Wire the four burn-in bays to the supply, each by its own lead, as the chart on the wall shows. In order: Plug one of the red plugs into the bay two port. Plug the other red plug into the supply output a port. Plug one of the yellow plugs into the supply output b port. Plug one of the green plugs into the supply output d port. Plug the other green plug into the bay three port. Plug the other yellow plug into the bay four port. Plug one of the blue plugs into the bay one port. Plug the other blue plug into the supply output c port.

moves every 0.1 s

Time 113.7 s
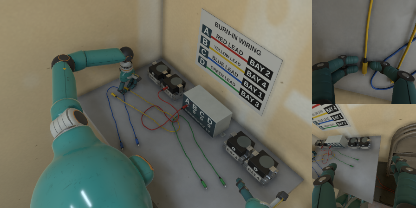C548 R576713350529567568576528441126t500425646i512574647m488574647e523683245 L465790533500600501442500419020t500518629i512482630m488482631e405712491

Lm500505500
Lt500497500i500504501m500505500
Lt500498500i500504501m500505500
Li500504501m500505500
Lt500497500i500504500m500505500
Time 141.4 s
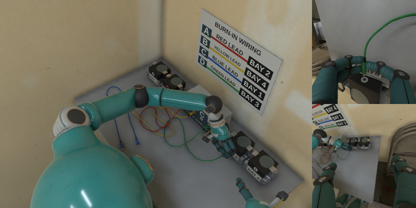C548 R576713350529567568576528441126t500425646i512574647m488574647e523682246 L571775426530587460455550574004t500512628i512492630m488490630e482734470

L505509498
hold
hold
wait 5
L500499501500499500500
L502498502499498501500
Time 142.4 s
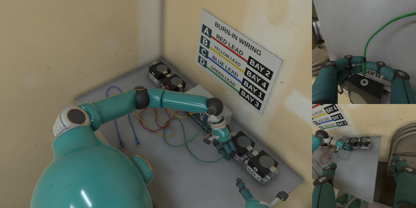C548 R576713350529567568576528441126t500425646i512574647m488574647e523682246 L573777426530587460454550574004t500512628i512492630m488490630e483735469

L503498503498498502500
L503498504498498502500
L504498504
L504499503500499501500
L504499503
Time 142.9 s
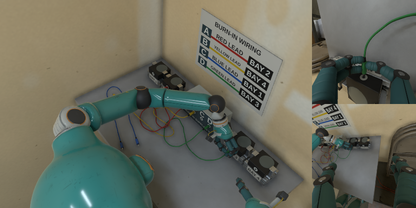C548 R576713350529567568576528441126t500425646i512574647m488574647e523682246 L574776428529586459451550571004t500512628i512492630m488490630e485733468

L505500503
L505500504
L505500505
L505500506t500487492i500511494m500512494
L506500507
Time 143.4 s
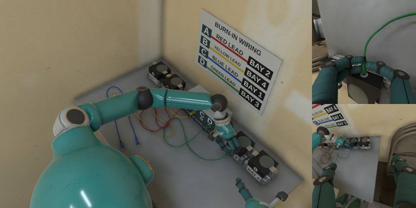C548 R576713350529567568576528441126t500425646i512574647m488574647e523682246 L576776429528587459451550571004t500512629i512492630m488490630e486733466

L506500508
L507499510
L508499511
L507500510
L508500512
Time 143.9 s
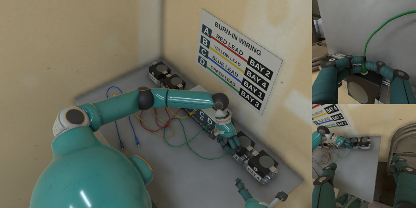C548 R575713349529567568576528441126t500425646i512574647m488574647e523682246 L577775430528587458451550571004t500511629i512492630m488490631e487732465

L510500514
L502501501500500500500
L501501502500499499500
hold
hold
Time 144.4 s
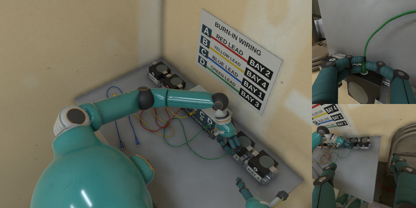C548 R576713350529567568576528441126t500425646i512574647m488574647e523682246 L577775430528586458451551571004t500512629i512492630m488490631e487732466

hold
hold
L500501501501499500500
L499501500
hold
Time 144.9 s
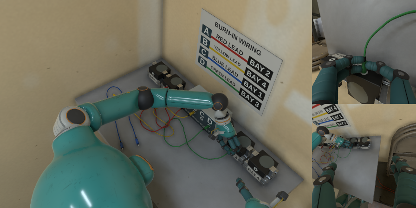C548 R576713350529567568576528441126t500425646i512574647m488574647e523682246 L577775430529587459451550571004t500512629i512492630m488490631e487732466

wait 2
Lt500491494i500507495m500508495
Lt500499498i500498498m500500498
Lt500505501i500492500m500495500
Lt500506501i500492501m500494500
L500500499t500507501i500492501m500495500
Lt500503501i500496501
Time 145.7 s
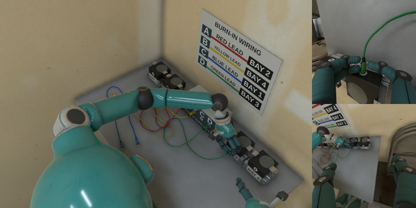C548 R576713350529567568576528441126t500425646i512574647m488574647e523682246 L577776430529587459450550571015t500517629i512485630m488484631e486733466

Lt500501500i500499500m500499500
L499498500
L495491503500499500500
L489484508501497500500
L479481516502493499500
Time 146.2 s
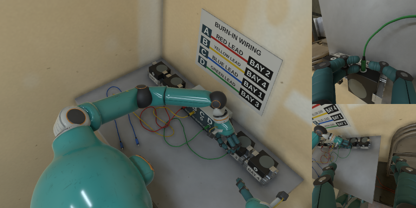C548 R576713350529567568576528441126t500425646i512574647m488574647e523682246 L575772431529587460449549570018t500518629i512483631m488483631e484732469

L469481522504489498500
L460486527505486497500
L455491530505484496500
L454496531505482496500
L454498531505481495500e444496525
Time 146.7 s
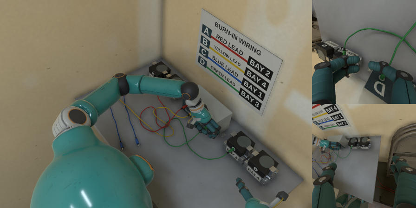C548 R576713350529567568576528441126t500425646i512574647m488574647e523682246 L556766445542588476436547560018t500518629i512483631m488483631e460731486

L454499530503481495500
L454499530502481495500
L453499531501480496500
L453499532499480497500
L453499533497480497500
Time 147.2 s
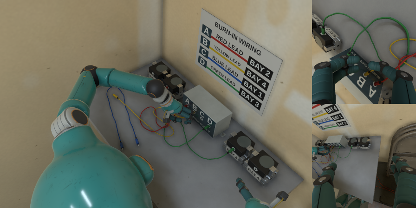C548 R576713350529567568576528441126t500425646i512574647m488574647e523683246 L528765464555584500421552532018t500518629i512483631m488483631e428727493

L453499533496479498500
L453499533495480501500
L453499533494480502500
L454498533492480504500
L454498534491480506500
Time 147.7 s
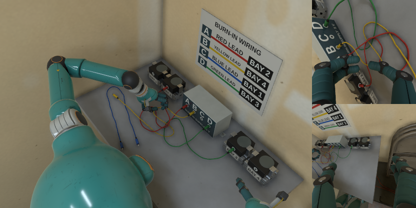C548 R576713350529567568576528441126t500425646i512574647m488574647e523683246 L502764482551585511415552494018t500518629i512483631m488483631e399710489

L454498534491481508500
L454498533490481509500
L455497533490481510500
L455497533490482512500
L455498533491483513500
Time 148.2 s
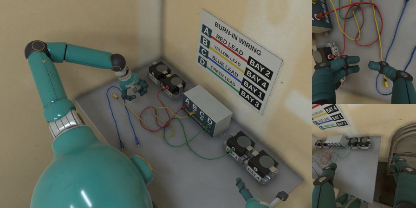C548 R576713350529567568576528441126t500425646i512574647m488574647e523682246 L477764500531595509416532456018t500518629i512483631m488483631e389685479

L456499533492483514500
L456503533492483515500
L456508532493484514500
L462514528495487512500
L469517523497490510500
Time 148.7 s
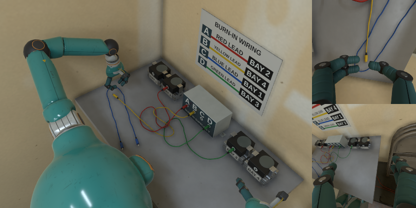C548 R576713350529567568576528441126t500425646i512574647m488574647e523682246 L454767517506600501428505430018t500518629i512483631m488483631e389686479

L478517516499494506500
L486513509500497503500
L494507504
hold
hold
